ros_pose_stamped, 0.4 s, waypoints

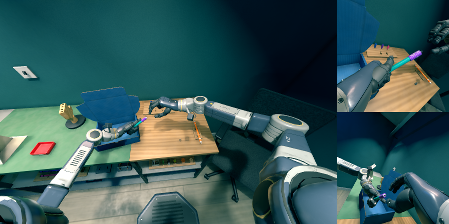R 502 35 1043, -2 72 -69, 35 65 67, 22, tips 15 28 124, 24 65 126, 7 65 125, -10 41 66, -21 39 60. L 482 120 904, -19 -85 -49, -98 18 7, 0, tips 54 -100 78, 23 -46 56, 6 -43 52, -12 -41 46, -28 -38 49. Base. Head -5 48. Camera 113 -7 1484, 67 -6 -74, -9 -100 0
right_pose: {position: {x: 0.5024, y: 0.0348, z: 1.0432}, orientation: {x: -0.158, y: -0.906, z: -0.385, w: 0.081}}
right_gripper: {position: 0.0221}
right_thumb: {thumb_x: 0.0145, thumb_y: 0.0281, thumb_z: 0.1241}
right_index: {index_x: 0.0235, index_y: 0.0652, index_z: 0.1257}
right_middle: {middle_x: 0.0066, middle_y: 0.0652, middle_z: 0.1253}
right_ring: {ring_x: -0.0098, ring_y: 0.0406, ring_z: 0.0655}
right_little: {little_x: -0.0214, little_y: 0.0387, little_z: 0.0597}
left_pose: {position: {x: 0.4817, y: 0.1202, z: 0.9040}, orientation: {x: 0.568, y: -0.651, z: 0.298, w: 0.406}}
left_gripper: {position: 0.0000}
left_thumb: {thumb_x: 0.0536, thumb_y: -0.1002, thumb_z: 0.0779}
left_index: {index_x: 0.0227, index_y: -0.0458, index_z: 0.0559}
left_middle: {middle_x: 0.0056, middle_y: -0.0434, middle_z: 0.0516}
left_ring: {ring_x: -0.0121, ring_y: -0.0414, ring_z: 0.0463}
left_little: {little_x: -0.0281, little_y: -0.0383, little_z: 0.0492}
base: {forward: 0.0000, left: 0.0000, turn_left: 0.000}
head: {pan: -0.088, tilt: 0.837}

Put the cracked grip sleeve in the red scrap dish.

right_pose: {position: {x: 0.5014, y: 0.0816, z: 1.0098}, orientation: {x: -0.154, y: -0.900, z: -0.401, w: 0.079}}
right_gripper: {position: 0.0225}
right_thumb: {thumb_x: 0.0146, thumb_y: 0.0280, thumb_z: 0.1241}
right_index: {index_x: 0.0236, index_y: 0.0661, index_z: 0.1257}
right_middle: {middle_x: 0.0067, middle_y: 0.0660, middle_z: 0.1253}
right_ring: {ring_x: -0.0098, ring_y: 0.0408, ring_z: 0.0650}
right_little: {little_x: -0.0210, little_y: 0.0392, little_z: 0.0594}
left_pose: {position: {x: 0.4815, y: 0.1205, z: 0.9041}, orientation: {x: 0.568, y: -0.651, z: 0.298, w: 0.406}}
left_thumb: {thumb_x: 0.0536, thumb_y: -0.1002, thumb_z: 0.0780}
left_index: {index_x: 0.0227, index_y: -0.0466, index_z: 0.0550}
left_middle: {middle_x: 0.0055, middle_y: -0.0456, middle_z: 0.0521}
left_ring: {ring_x: -0.0123, ring_y: -0.0430, ring_z: 0.0463}
left_little: {little_x: -0.0282, little_y: -0.0390, little_z: 0.0486}
base: {forward: -0.0001, left: 0.0000, turn_left: 0.000}
head: {pan: -0.087, tilt: 0.836}
